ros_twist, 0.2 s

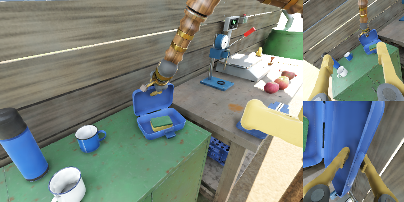R 553 -482 158, 30 -59 -75, 36 -66 66, 20. L 372 59 408, 44 -89 -14, -88 -40 -26, 100. Camera 519 216 524, 5 -85 -52, -100 -4 -2

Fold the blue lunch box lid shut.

right_twist: {linear: {x: -0.058, y: 0.113, z: 0.016}, angular: {x: -0.27, y: -0.20, z: 0.00}}
right_gripper: {position: 0.050}
left_twist: {linear: {x: 0.000, y: 0.000, z: 0.000}, angular: {x: 0.00, y: 0.00, z: 0.00}}
left_gripper: {position: 0.100}
